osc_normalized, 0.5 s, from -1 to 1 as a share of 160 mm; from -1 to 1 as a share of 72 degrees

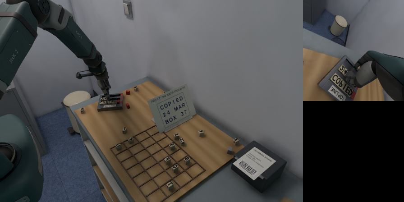R 506 411 61, 1 -28 -96, 50 83 -24, 9, tips 15 29 124, 15 62 125, 7 44 72. Base. Camera 207 -482 655, 43 69 -58, 82 -57 -6

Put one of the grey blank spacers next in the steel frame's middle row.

[-0.006, 0.014, -0.029, 0.021, -0.019, 0.001, 0.87, 0.000, 0.000, 0.000, 0.000, 0.000, 0.000, 0.000, 0.000, 0.000, 0.000, 0.000, 0.000]
